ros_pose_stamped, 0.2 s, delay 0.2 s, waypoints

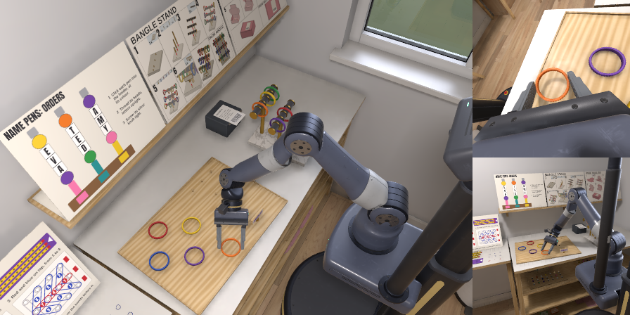R 444 282 845, -37 62 -69, 87 50 -1, 66. Base. Camera 90 815 2078, 34 -54 -77, -85 -53 0
pose: {position: {x: 0.4445, y: 0.2820, z: 0.8451}, orientation: {x: -0.464, y: -0.795, z: -0.191, w: 0.341}}
gripper: {position: 0.0657}
base: {forward: 0.0000, left: 0.0000, turn_left: 0.000}

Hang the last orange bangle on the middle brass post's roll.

pose: {position: {x: 0.4204, y: 0.2077, z: 0.9051}, orientation: {x: -0.562, y: -0.656, z: -0.191, w: 0.466}}
gripper: {position: 0.0570}
base: {forward: 0.0000, left: -0.0001, turn_left: 0.000}
